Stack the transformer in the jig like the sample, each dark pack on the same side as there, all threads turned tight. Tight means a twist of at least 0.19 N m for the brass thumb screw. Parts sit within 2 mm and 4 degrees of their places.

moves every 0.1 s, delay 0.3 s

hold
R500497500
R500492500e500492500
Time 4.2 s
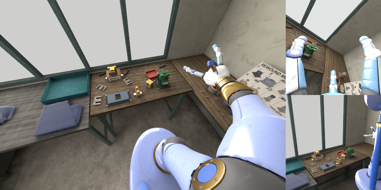C552 R574569355492512599597478510142t500418647i571541647m429541647e521533242

R500488500e501486501
R501490500e501487501
hold
R500499500
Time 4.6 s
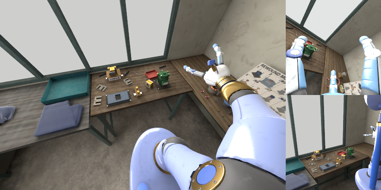C552 R574569355492512599597478510142t500418647i571541647m429541647e521534242

hold
hold
hold
B502499500
B507498500
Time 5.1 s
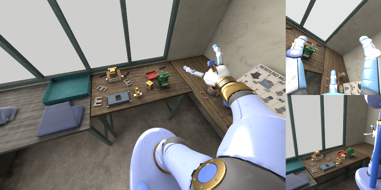C552 R574569355492512599597478510142t500418647i571541647m429541647e521533242

B514496500
B520494500
B526492500
B532491500
B538489501
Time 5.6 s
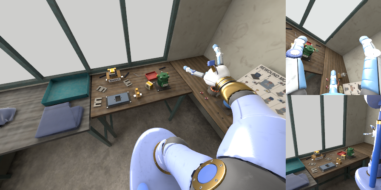C552 R574569355492512599597478510142t500418647i571541647m429541647e521533243

B542488501
B545487500
B548486500
B550485501
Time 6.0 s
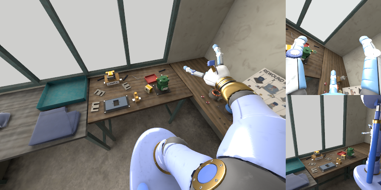C552 R574569355492512599597478510142t500418647i571541647m429541647e521533242

B552485501
B552485500
B551485500
B549485500
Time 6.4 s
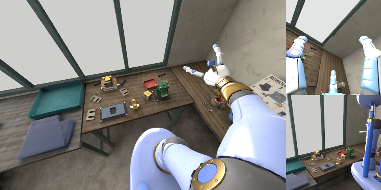C552 R574569355492512599597478510142t500418647i571541647m429541647e521533242

B546487500
B544488501
B539489501
B535489500
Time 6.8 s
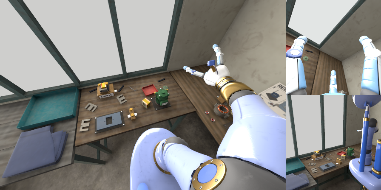C552 R574569355492513599597478510142t500418647i571541647m429541647e521533242

B529491500
B523493500
B516496500
B510497500
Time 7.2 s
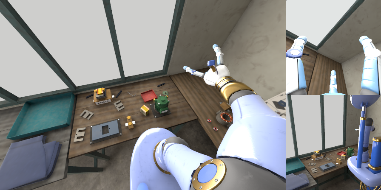C552 R574569355492513599597478510142t500418647i571541647m429541647e521533242

hold
hold
hold
hold
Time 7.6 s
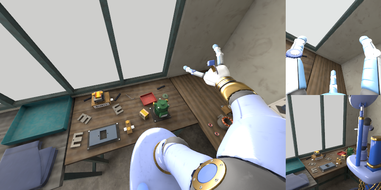C552 R574569355492512599597478510142t500418647i571541647m429541647e521533242

hold
hold
hold
R501500501
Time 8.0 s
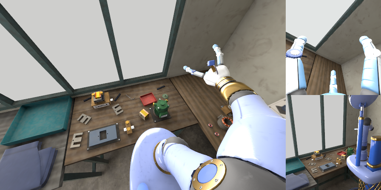C552 R574569355492512599597478510142t500418647i571541647m429541647e521533242

R503501505499502502500
R507502510497504504500
R511504517496507506500
R515507523495510509500e510496511
R517509528493513511500e512496513
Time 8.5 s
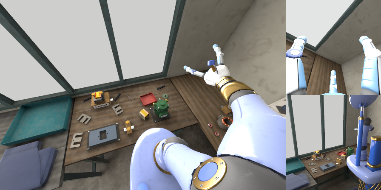C552 R574570356493513599597479509142t500418647i571541647m429541647e522532243

R517512532492516513500e512495517
R516515535492519516500e513495522
R512519537491521518500e513495526
R507524537490523520500e512496529
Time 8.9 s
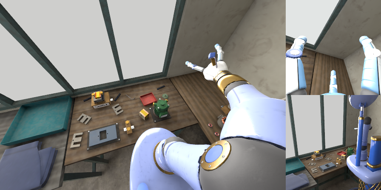C552 R581572365504520598600491498142t500418647i571541647m429541647e526531248

R499529535490526521500e511498532
R490533531490528522500
R479538525488529522500
R468542517487530522500
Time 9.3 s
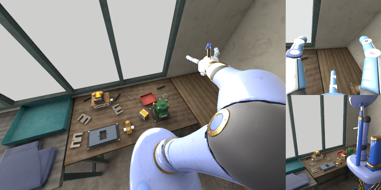C552 R587581380524536590594514469142t500418647i571541647m429541647e531529259

R456546507486532521500
R446546496484532518500
R437544484482531515500
R430541473479530512500
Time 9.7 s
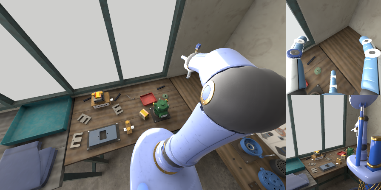C552 R580598390542560568565533431142t500418647i571541647m429541647e534529275

R427535463478528509500
R428527456477526505500
R431518450476524501500
R436510448476520498500
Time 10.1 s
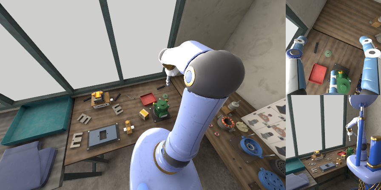C552 R555617384548583529519523405142t500418647i571541647m429541647e531532291

R444502449477516496500e484514525
R451495452479514494500e485514523
R459491459481511493500e486513519
R467490465483508493500e486512516
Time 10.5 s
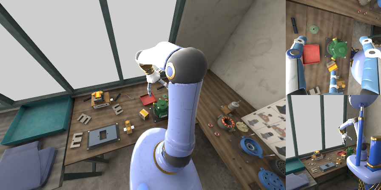C552 R529625366548587491488496401142t500418647i571541647m429541647e524537303

R476490473486505494500e489510512
R484492481490504496500
R490495489494502498500
R496497495497501499500
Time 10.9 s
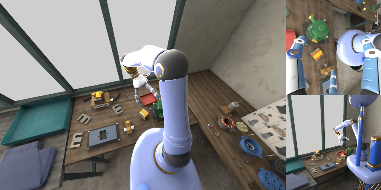C552 R507622345552574457468470410142t500418647i571541647m429541647e518542311

hold
hold
R501502500500498501500t500502500i499499500m501499500
R500505500501494503500t500507500i494496500m506496500
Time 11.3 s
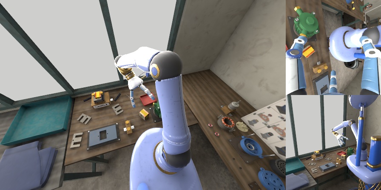C552 R502619339553567448463463414142t500418647i571541647m429541647e515544313

R500509500502489506500t500512500i490494500m510494500
R500513500503484509500t500511500i490495500m510495500
R500518500504477510500t500509500i491495500m509495500
R501522500505472511500t500506500i491495500m509495500
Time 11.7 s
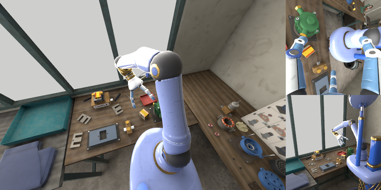C552 R502621339554568450467463413142t500421647i569539647m431539647e515544312

R500524500505469510500t500505500i491495500m509495500
R501525500505467507500t500505500i492496500m508496500
R500526500506466504500t500506500i497498500m503498500
R500526500506466502500t500503500
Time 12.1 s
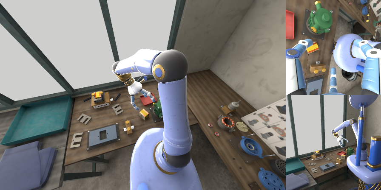C552 R503628340556578471501465406115t500434647i556532647m444532647e517540306

R501526500505466499500t500506500i488493499m512493499
R501527500505467496500t500499500i499499500m501499500
R501527500506468493500t500503500
R500525500506470491500m495503500
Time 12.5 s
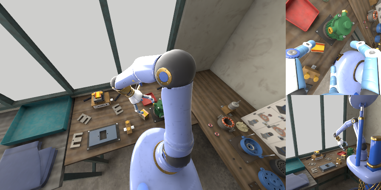C552 R503640341557582505548472417101t500440647i550529647m450529647e517536299

R500522500505474490500
R500518500504480491500
R501512500503487494500
R501507500502492496500
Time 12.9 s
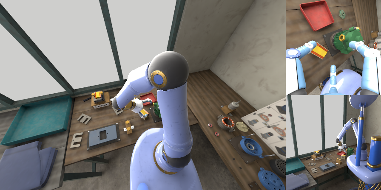C552 R503651342555575538578470446096t500443647i548527647m452527647e512538300

R500503500501496498500
R500501500
hold
hold
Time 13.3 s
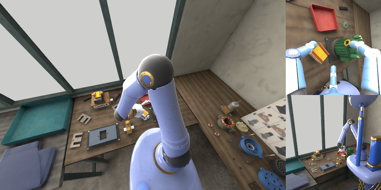C552 R503657342552567552585463462096t500444647i548528647m451528647e506541304

hold
hold
hold
R501500500
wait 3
R500505502
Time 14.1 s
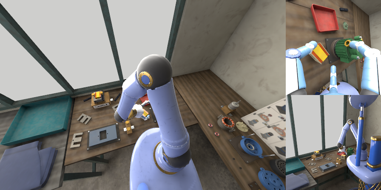C552 R503657342552567553585463463096t500444647i548528647m451528647e506542304

R500512503
R500519504500501499500
R499522504
R499520503
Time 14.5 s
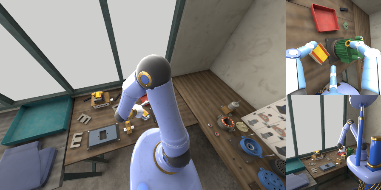C552 R503659343552567553585463463096t500444647i549528647m451528647e505542305

R500515501t500503500i498499500m502499500
R500511500t500509500i493497500m507496500
R500507500t500512500i490495500m510494500
R500504500t500510500i490494500m510494500
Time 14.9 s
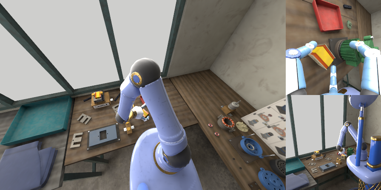C552 R503667344553566553584462462096t500444647i548528647m451528647e500549311

Rt500511500i490494500m510494500
Rt500512500i490494500m510494500
Rt500501500i496498500m501499500
R501499500t500505498i495497498m507494498
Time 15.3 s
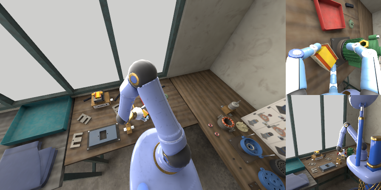C552 R503670344553566553585462462073t500456647i539522647m461522647e498552314

Rt500509497i491495497m514490496
Rt500514496i487492495m519488494
Rm518488495
Rt500517496i492495497m518486494
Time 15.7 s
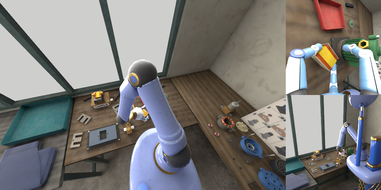C552 R503670344553566553585462462065t500458647i531518646m462522647e498552314

Ri496498499m516484495
R500497500
R500493499
R500484499m515482494
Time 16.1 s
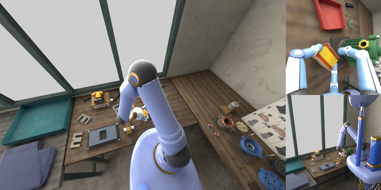C552 R503670344553566553585462462053t500460646i519511642m466524646e498552314

R500476499
R500474499
R500478500
R500487500m515481494
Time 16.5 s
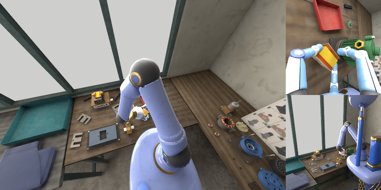C552 R503667344553566553585462462052t500460647i517510642m466524646e500549312

R500494500
hold
hold
R495499501499497501500
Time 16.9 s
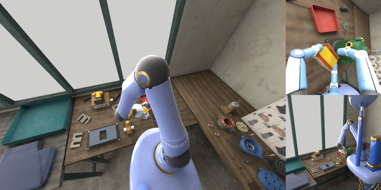C552 R503658344553567553585462463052t500460647i517510642m466524646e505543306

R489498503498493501500m515480494
R480496506497487502500e506496497
R471495507495481503500
R461494507494473504500
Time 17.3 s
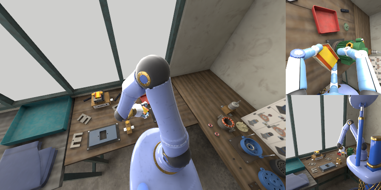C552 R502658344551567554586463465052t500460647i517510642m465524646e505543305

R453494505494468505500
R448494501494464506500
R446494496494462506500
R447495490494462506500
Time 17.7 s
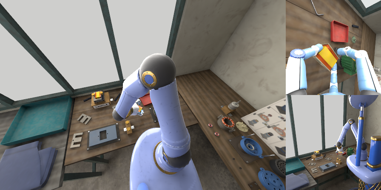C552 R487657348530573561594465496053t500460647i517510642m465523647e508540303

R449496485495461506500
R452497480496461506500
R455498476497461506500
R458500472498461505500e511504515
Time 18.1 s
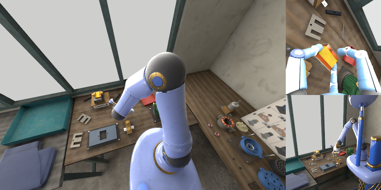C552 R466656347495579562586472542053t500460647i517510642m464523647e511537298

R462501469498461505500
R465502466499460506500m515480494
R468503463500460506500
R473503462502461506500
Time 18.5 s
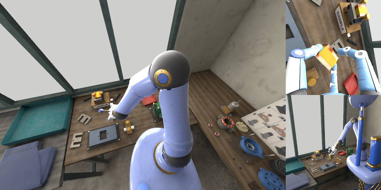C552 R444656335456579542547480586053t500460647i517510642m464523647e515537300

R477504462504461506500
R483505463505463506500
R487506465506465506500
R491505470506470506500
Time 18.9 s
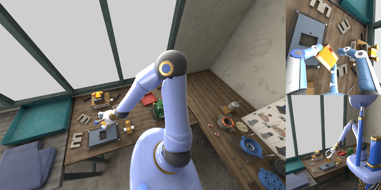C552 R430657319434574512494479598053t500460647i517510642m464522647e520544314

R494505477505477506500
R497504485503484504500
R499502491502491502500
R500500495501496501500
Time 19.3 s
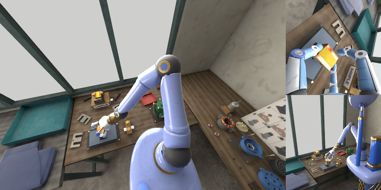C552 R424660305429569486453468582053t500459647i517510642m463522647e522556328

hold
hold
hold
R500500500
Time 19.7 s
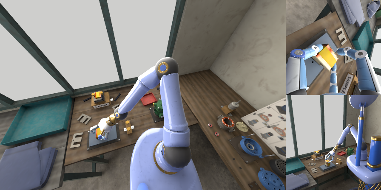C552 R424661301429567480445464575053t500459647i517510642m463522647e522561332

R500502501501499500500
R500504502
R501506502501499500500
R501505501
R500503501502500500500
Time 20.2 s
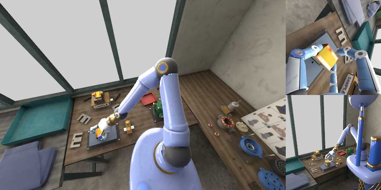C552 R423662302429568480444464575053t500459647i517510642m463522647e522561333

hold
hold
hold
R501499500
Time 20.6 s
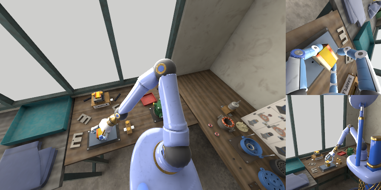C552 R423665302429568480444463574053t500459647i517510642m463522647e521563334

R501500500
hold
R500500500500500499500
R500502500
